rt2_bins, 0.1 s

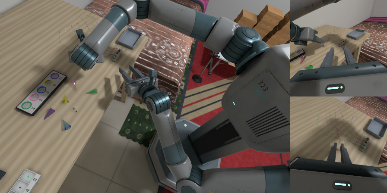R 595 -540 46, -12 -69 -71, -99 17 0, 16. L 452 -399 85, 13 -93 -34, -99 -14 0, 40. Camera 656 47 651, -35 -42 -84, -91 35 21

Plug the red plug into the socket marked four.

0 129 128 122 128 128 128 222 128 128 128 128 128 128 175
